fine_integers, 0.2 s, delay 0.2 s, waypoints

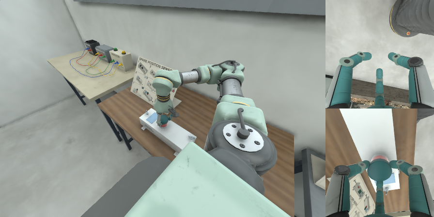R 341 -330 124, 0 0 -100, 63 78 0, 52, tips 0 -34 146, 29 17 146, -29 17 146. L 322 340 159, 0 0 -100, -61 -79 0, 45, tips 0 31 147, 26 -15 147, -26 -16 146. Base. Head -46 46. Camera 81 -58 596, 49 -50 -72, -72 -70 0
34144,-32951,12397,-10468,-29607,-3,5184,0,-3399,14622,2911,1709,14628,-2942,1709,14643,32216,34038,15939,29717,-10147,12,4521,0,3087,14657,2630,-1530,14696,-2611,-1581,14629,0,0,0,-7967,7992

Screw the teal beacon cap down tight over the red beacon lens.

34097,-32951,12525,2135,-31318,0,6083,0,-3864,14625,3274,1896,14638,-3324,1989,14659,32232,34125,15902,29732,-10109,21,4581,0,3172,14667,2644,-1528,14690,-2643,-1589,14638,-15,-14,4,-7903,7992
